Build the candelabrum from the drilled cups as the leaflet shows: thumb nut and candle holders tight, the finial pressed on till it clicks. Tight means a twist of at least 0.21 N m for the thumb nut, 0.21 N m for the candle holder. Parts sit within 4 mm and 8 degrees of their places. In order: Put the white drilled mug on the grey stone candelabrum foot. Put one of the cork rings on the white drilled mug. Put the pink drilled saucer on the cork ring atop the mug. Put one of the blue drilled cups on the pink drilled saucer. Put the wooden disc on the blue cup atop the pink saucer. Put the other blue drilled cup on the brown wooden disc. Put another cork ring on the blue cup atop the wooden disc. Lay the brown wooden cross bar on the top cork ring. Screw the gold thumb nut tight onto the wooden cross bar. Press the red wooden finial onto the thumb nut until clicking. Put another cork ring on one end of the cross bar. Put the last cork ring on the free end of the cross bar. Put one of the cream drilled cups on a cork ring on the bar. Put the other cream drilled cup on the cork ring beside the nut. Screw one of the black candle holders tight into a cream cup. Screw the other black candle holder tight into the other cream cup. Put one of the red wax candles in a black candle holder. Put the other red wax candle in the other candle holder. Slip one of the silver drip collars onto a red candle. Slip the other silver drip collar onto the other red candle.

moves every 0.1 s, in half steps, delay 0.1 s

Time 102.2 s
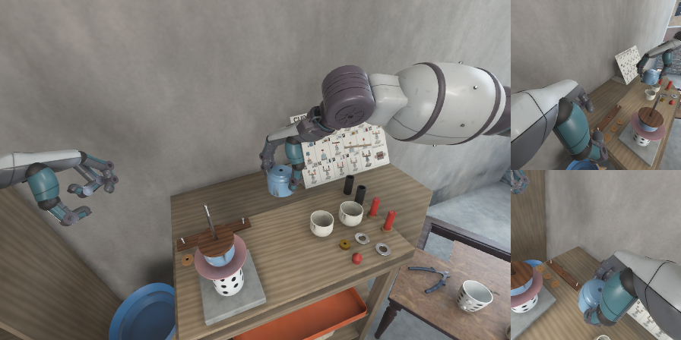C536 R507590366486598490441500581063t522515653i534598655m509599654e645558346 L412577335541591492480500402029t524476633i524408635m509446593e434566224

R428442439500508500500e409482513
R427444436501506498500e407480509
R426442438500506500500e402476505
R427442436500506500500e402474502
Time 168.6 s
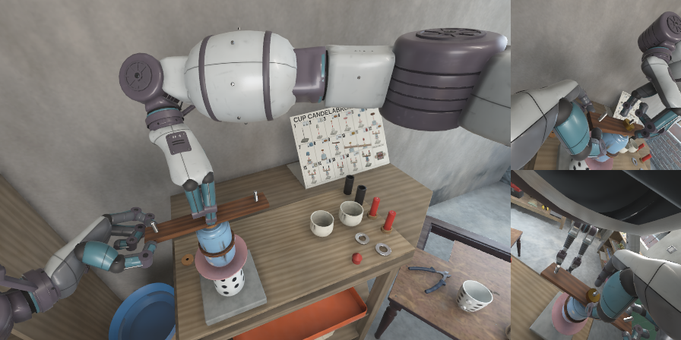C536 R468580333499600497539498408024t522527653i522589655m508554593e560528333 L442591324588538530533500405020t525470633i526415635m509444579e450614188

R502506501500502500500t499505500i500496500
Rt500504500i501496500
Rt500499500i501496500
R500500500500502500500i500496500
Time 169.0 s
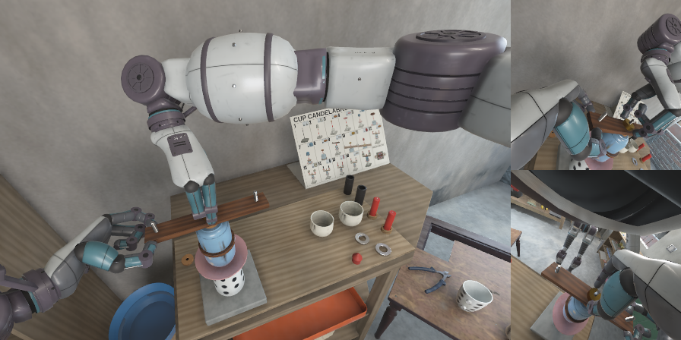C536 R468581333499600497539498408016t521533654i523584655m508554593e560528334 L442591324588538530533500405020t525470633i526415635m509444579e450614188

Ri500496500
R500500500500512500500t500503500i499499500
R500500500500540500500t500507499i500497499m500500498e536500522
R501500503500568500500t501510498i501493498m500499496
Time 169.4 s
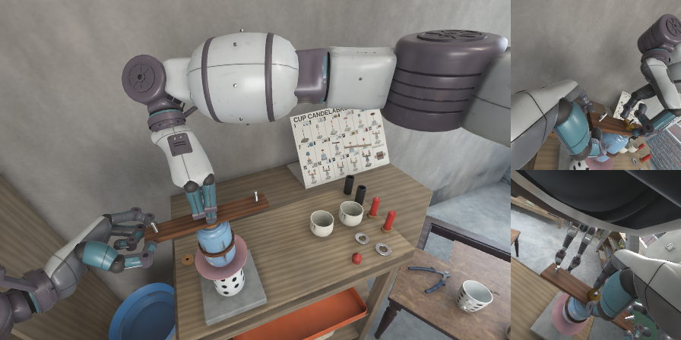C536 R468581333499600498533498405016t521532653i523582655m508554593e563529335 L442591324588538530533500406020t525470633i526415635m509444579e450614188

R504500502498584499500t501510498i501492498e589502545
R504500500497588501500t502509498i501491498m500500496
R502498501497590501500m500500496e604496544
R502500501497590501500m500500496
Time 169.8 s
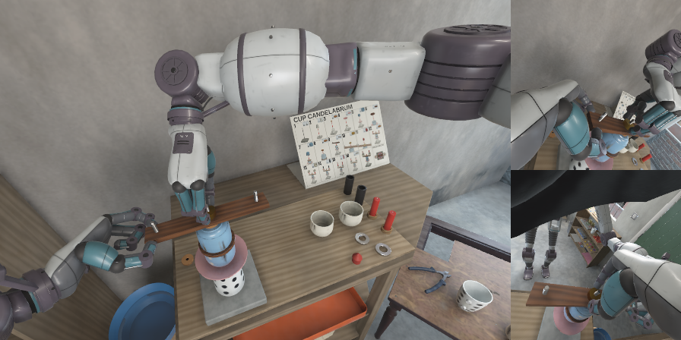C536 R468581333500600498476498403012t520535653i523581654m508554588e581528344 L442591324588538530533500406020t525470633i526415635m509444579e450614188

R503498499497590501500m500500496e601478531
R503498499499590502500m500500496
R503498499499588502500e586450517
R503500499498584504500t503508498m500500496
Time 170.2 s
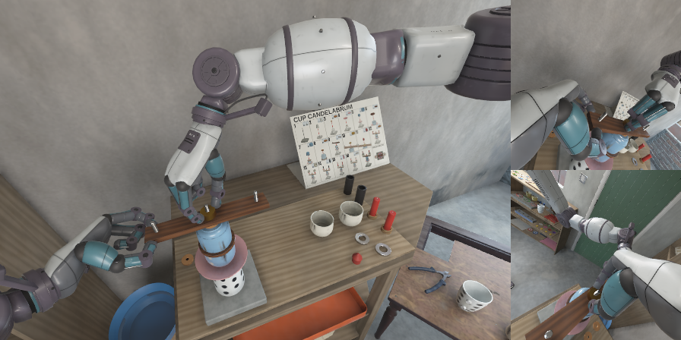C536 R468581334501600498428499430012t520535653i523582655m509554584e594524348 L442591324588538530533500406020t525470633i526415635m509444579e450614188

R503500499499578502500e552426500
R503500499499570502500
R503500499499566502500i501492498m500502498e517410484
R504500497500562500500
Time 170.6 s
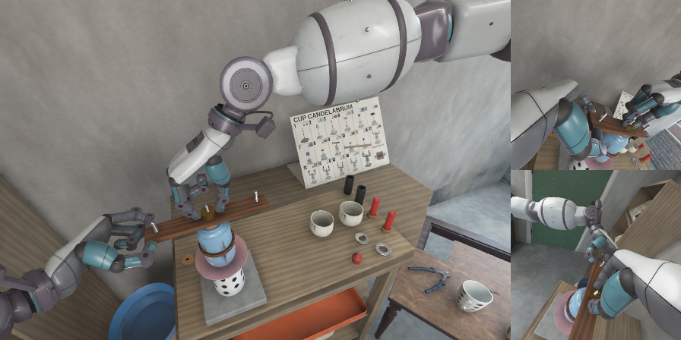C536 R469581334500600497402499478012t520535653i523582655m509554580e604510348 L442591324588537530533500405020t525470633i526415635m509444579e450614188

R504500497501560498500
R503502499501560498500e485440481
R501500498503564499500e488484493
R501500498503566499500e485518503
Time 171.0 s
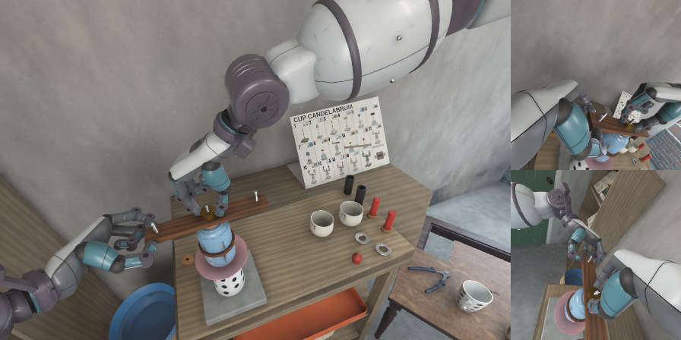C536 R469581334499600497404500526013t521536652i523582655m509556579e603495344 L442591324588537530533500405020t525470633i526415635m509444579e450614188

R500500500501574498500
R501502498501582498500e448484483
R499500497502588496500
R499500497502590496500e418470467
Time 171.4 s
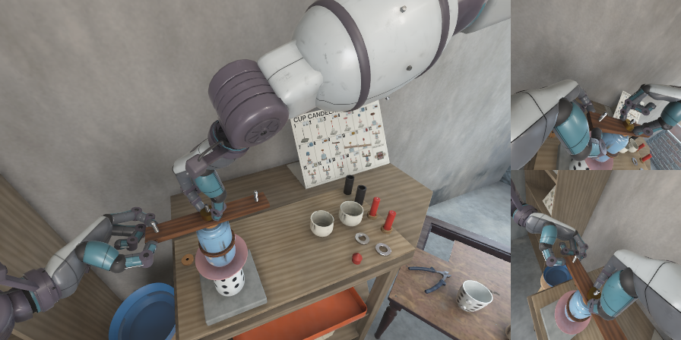C536 R469581334498600496430501572013t522536653i523582654m509556579e595495342 L442591324588538530533500405020t525470633i526415635m509444579e450614188

R498502499500590496500
R500500500503590495500e407484462
R500500500503566495500t502507499i501490498
R498500499502532496500
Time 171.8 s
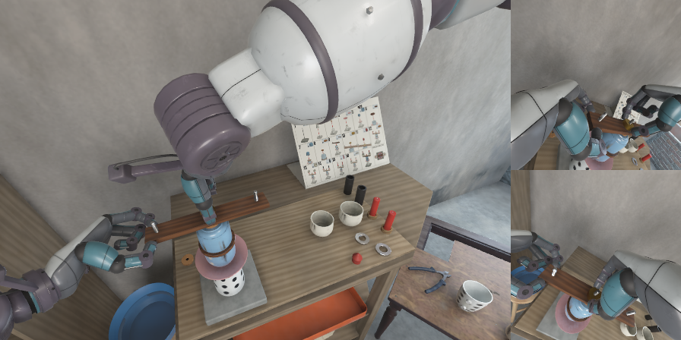C536 R469581334498600497485503599013t522535653i523582654m509556579e580492336 L442591324588538530533500405020t525470633i526415635m509444579e450614188

hold
R503500499
hold
R499500497501500498500
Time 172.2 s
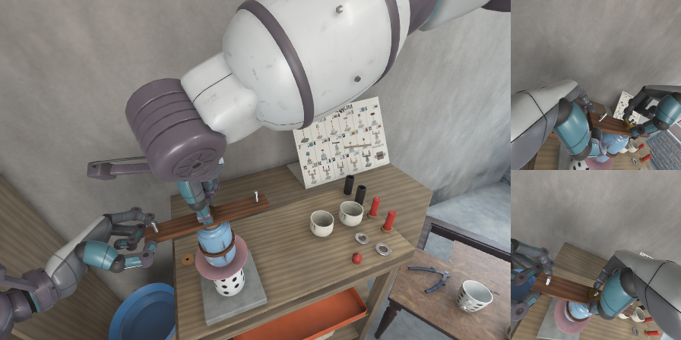C536 R469581334499600497492503600014t522534653i523581654m509556579e578492336 L442591324588538530533500405020t525470633i526415635m509444579e450614188

Rt501506499i501495499
Rt500501500i500499500
R500496500t500499500i500500499
R498496499500498500500t500499500i500500499
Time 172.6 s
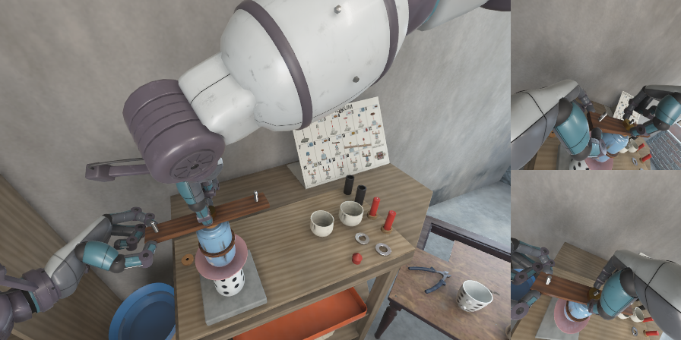C536 R469581333499600498492502600014t522534653i523582655m509556579e578492335 L442591324588538530533500405020t525470633i526415635m509444579e450614188

R498496499500486500500t500499500i500500499
R498496499499450502500t500499500i500501500e547498518
R500496500499414502500t500496500i499503501
R504498500501396503500t500494500i499506501m500499505e597518538
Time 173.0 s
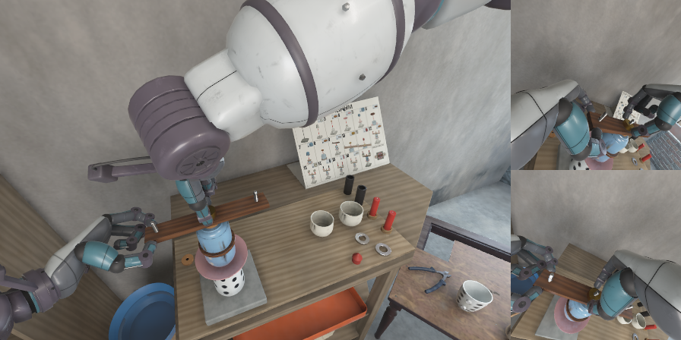C536 R468580333500600497478503598016t522533653i523584654m509556579e581492337 L442591324588537530533500405020t525470633i526415635m509444579e450614188

R504500502500398504500m500498509
R502500501500408504500i500503500m500498509e578512523
R499502502498418504500m500500508
R497496501498424504500t500499500m500500503e546520515
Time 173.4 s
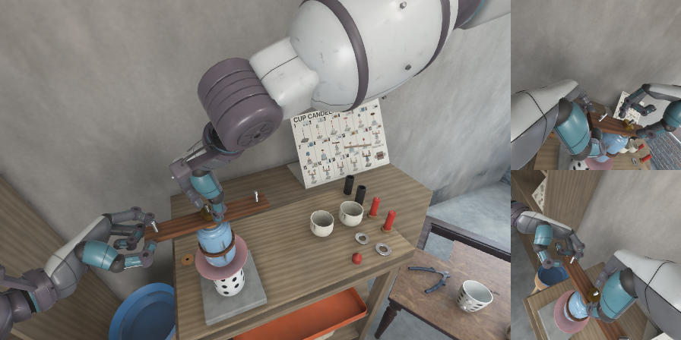C536 R469580333501600498421502561024t522528653i522590655m509554586e598495343 L442591324587538530533500406020t525470633i526415635m509444579e450614188

R499500502498432504500m500500503
R499498502497436505500m500500503
R499500502496438503500e515548515
R498500504499438502500
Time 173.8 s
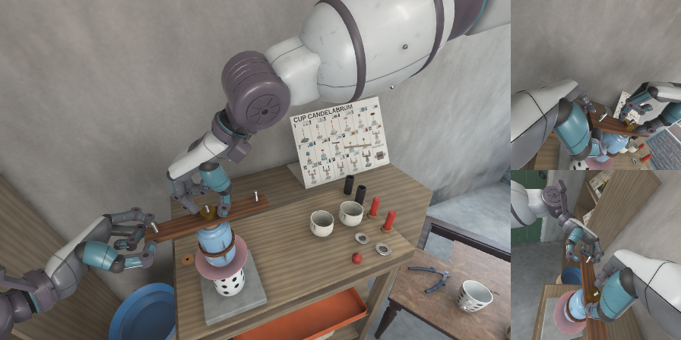C536 R469580333499600498401500510024t522527653i522590655m509554592e606503346 L442591324588538530533500406020t525470633i526415635m509444579e450614188

R497500501499436502500e495564513
R498502499497434501500
R497502501497430501500
R497500501499424502500e454572501
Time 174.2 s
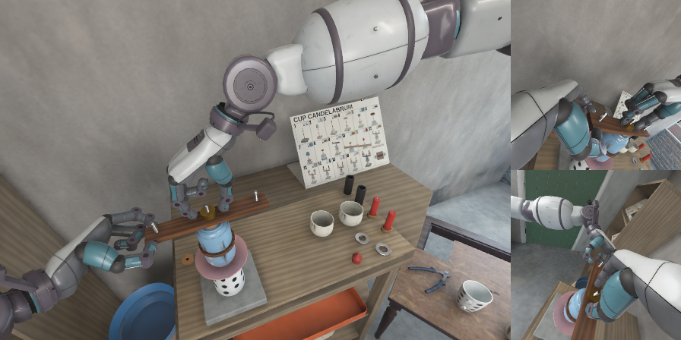C536 R469580333499600498406499466025t522527653i522590655m509554593e603517349 L442591324588538530533500406020t525470633i526415635m509444579e450614188

R497502501500416500500
R498500499500406500500e412548483
R496502498500396500500
R496500498500392500500e378522460
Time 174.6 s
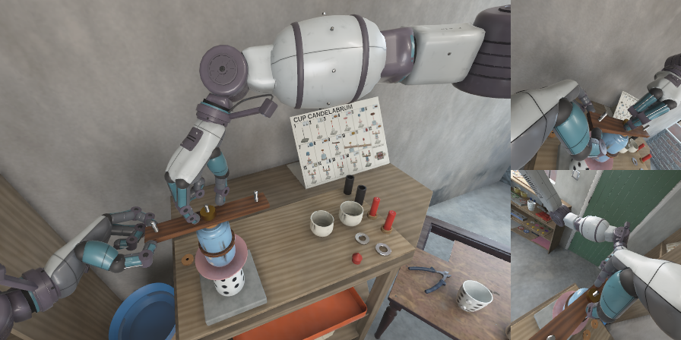C536 R469580334498600498443497418025t522527653i522590655m509554593e588528346 L442591324588538530533500405020t525470633i526415635m509444579e450614188

R496502498501390498500
R496498498502390496500e373494441
R497502496502392496500
R497500496502424496500
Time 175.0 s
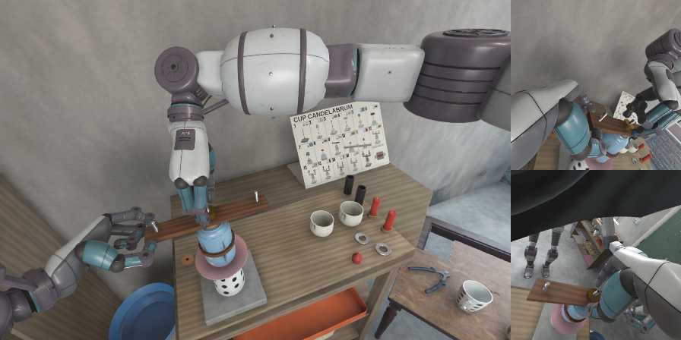C536 R468580334497600497516497401025t522527653i522590655m509554593e565529336 L442591324588538530533500405020t525470633i526415635m509444579e450614188

R499498497
R504498502504492497500
hold
R500500500
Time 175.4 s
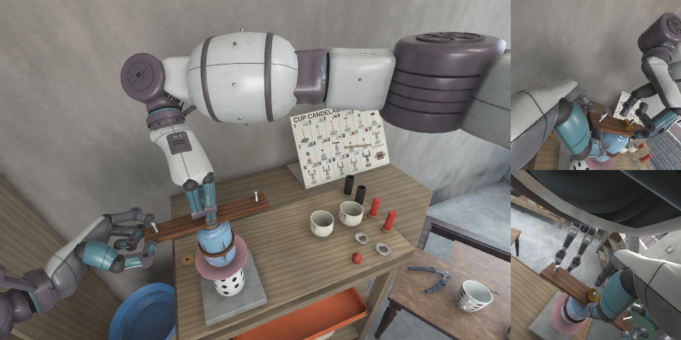C536 R468580333498600497539498408025t522527653i522590655m509554593e560529334 L442591324588538530533500405020t525470633i526415635m509444579e450614188

Rt500501500i500498500
R500502500t500505500i500495500
R501504503501502498500i500494500
R503504504t500505500i501494500e502494501
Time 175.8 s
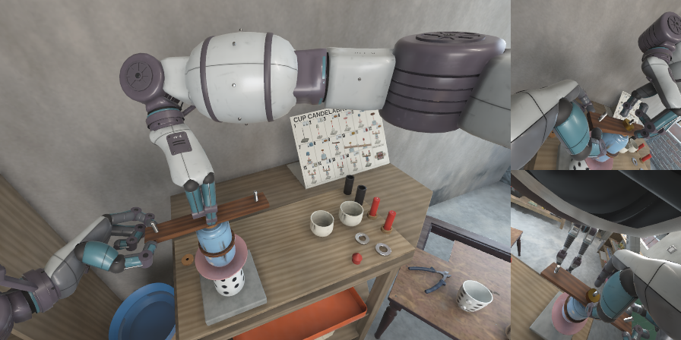C536 R468580333499600497540498408021t522529653i522587655m509554593e560529334 L442591324588538530533500405020t525470633i526415635m509444579e450614188

Rt500504500i501494500
Rt500504500i501494500
R498500499500502500500t500504500i500499500
Rt500501499i500497499
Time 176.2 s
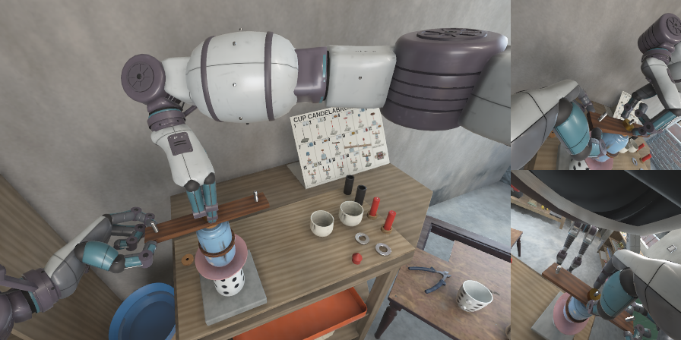C536 R469580334499600498539498408015t522533653i523582655m509554593e560528334 L442591324588538530533500405020t525470633i526415635m509444579e450614188

R500502500500504500500t500505498i501493498m500500498
R500502500500528500500t500508498i501489497m500499496
R502502501500558500500e557506533
R504500502498580499500m500500496
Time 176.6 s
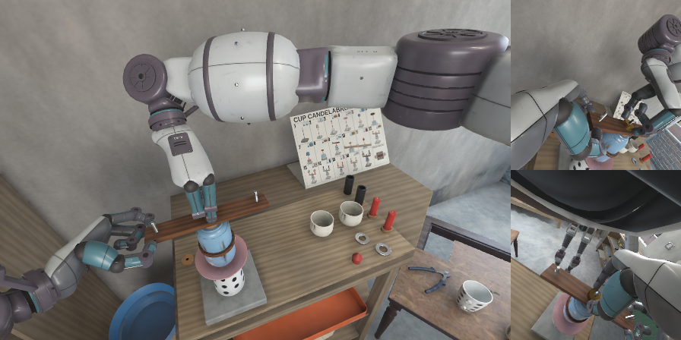C536 R469581333500600498526499404013t522534653i523581655m509554590e565529337 L442591324588537530533500405020t525470633i526415635m509444579e450614188

R501500503497588501500t501509498m500500496e595502544
R499502502497590501500t502508498m500500496
R501500503497590501500m500500496e605492540
R502502501497590501500
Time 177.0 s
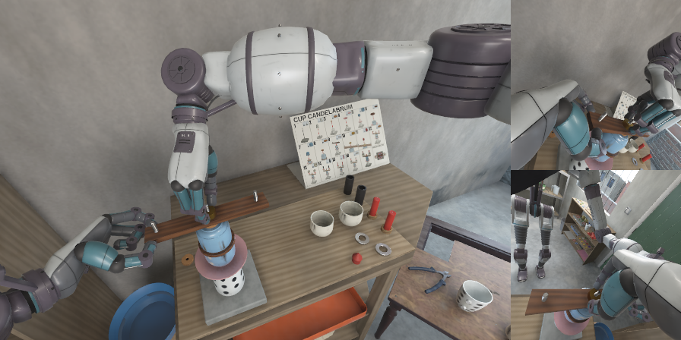C536 R469580334500600499474499403012t521534653i523581655m509554586e579528343 L442591324588538530533500406020t525470633i526415635m509444579e450614188

R502500501499590502500m500500496e600472529
R502500501499590502500
R504500502498588504500m500501497e578444512
R504500502498580504500
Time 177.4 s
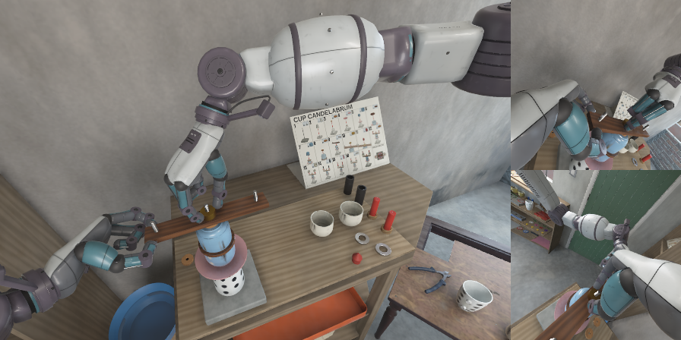C536 R469581334501600498422500437012t521534653i523581655m509554581e597523348 L442591324588538530533500406020t525470633i526415635m509444579e450614188

R504500502499572502500e543422496
R504502502500568500500m500501498
R504500502500566500500
R504502500500562500500
